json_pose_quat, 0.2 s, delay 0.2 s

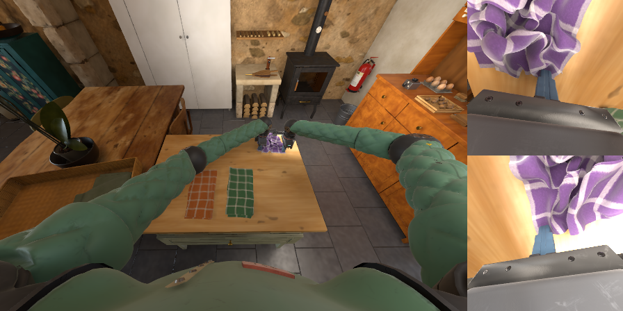R 860 -342 794, 1 0 -100, 100 -1 1, 0. L 879 -184 796, 0 1 -100, -100 0 0, 0. Base. Head 0 50. Camera 145 -6 1608, 64 0 -77, 0 -100 0
{"right": {"position": [0.860, -0.342, 0.794], "rotation": [0.002, 0.710, 0.705, 0.002], "gripper": 0.000}, "left": {"position": [0.879, -0.184, 0.796], "rotation": [0.001, -0.705, 0.709, 0.004], "gripper": 0.000}, "base": [0.000, 0.000, 0.000], "head": [-0.002, 0.872]}

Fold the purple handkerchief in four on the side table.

{"right": {"position": [0.860, -0.342, 0.795]}}
